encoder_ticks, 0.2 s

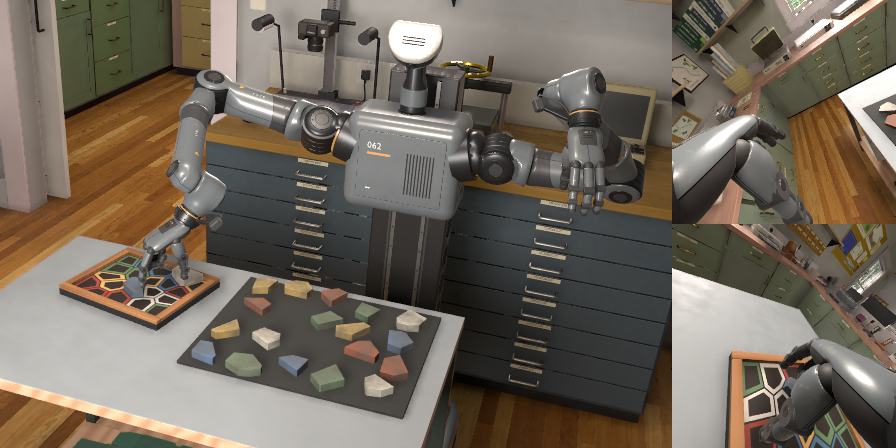R joints 52 104 -65 111 -121 62 -95, 504 -442 75, 2 -1 -100, 67 -74 3, 55, tips 17 -3 124, 28 94 125, 6 44 74, -13 40 66. L joints -13 84 64 134 91 -108 48, 370 401 384, 0 0 -100, -96 -29 0, 96, tips 17 13 122, 29 -106 123, 6 -107 125, -18 -107 121. Torso joints 605. Base. Camera 1947 373 990, -87 -25 -42, -30 95 6
2644,3228,1306,3311,673,2757,965,55,17,-3,124,28,94,125,6,44,74,-13,40,66,1897,3001,2773,3570,3086,819,2599,96,17,13,122,29,-106,123,6,-107,125,-18,-107,121,605,0,0,2048

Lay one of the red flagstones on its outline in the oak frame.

2701,3180,1275,3363,650,2769,955,55,17,-3,124,27,95,125,6,44,74,-13,41,66,1895,2998,2772,3573,3084,820,2599,96,17,13,122,29,-106,123,6,-107,125,-18,-107,121,607,0,0,2048
